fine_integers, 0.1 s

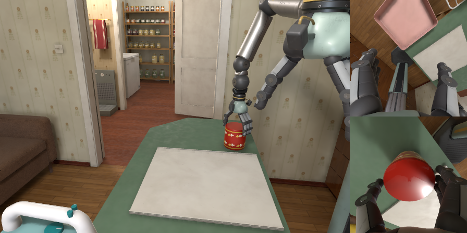R 28 -573 103, 0 0 -100, -1 100 0, 114, tips 0 -66 145, 23 65 147, 0 65 147, -23 65 147. L 554 -85 441, 0 0 -100, 0 -100 0, 126, tips 0 76 145, 23 -74 147, 0 -74 147, -23 -74 147. Base. Camera 932 54 564, -59 -73 -36, -78 63 0
2839,-57320,10330,-185,31366,-10,11374,0,-6625,14486,2303,6550,14685,0,6518,14689,-2303,6542,14697,55381,-8467,44062,-31395,3,30,12610,0,7575,14485,2303,-7409,14653,0,-7409,14653,-2303,-7409,14653,0,0,0

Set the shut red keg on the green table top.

2823,-57286,10984,-184,31367,-10,12191,0,-7226,14486,2303,7050,14685,0,7021,14688,-2303,7042,14697,55376,-8454,44064,-31405,3,14,12610,0,7575,14485,2303,-7409,14653,0,-7409,14653,-2303,-7409,14653,-1,-6,-4
